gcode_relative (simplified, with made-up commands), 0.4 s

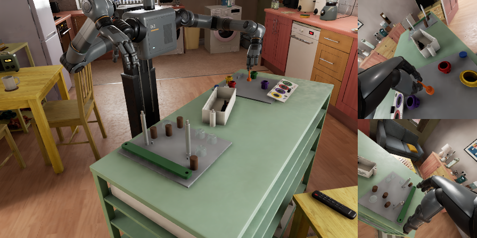R 374 -477 1227, 0 0 -100, 100 0 0, 96, tips 17 -13 122, 29 106 123, 6 107 125, -18 107 121. L 524 318 997, 0 1 -100, -35 94 1, 0, tips 16 -38 123, 24 -57 125, 6 -44 71, -13 -41 63. Base. Camera 1159 -1085 1512, -57 66 -49, 77 63 -5

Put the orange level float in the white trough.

T2 G91 G1 X0.1 Y-52.7 Z62.6 A0.4 B-1.9 C1.8 S0.0
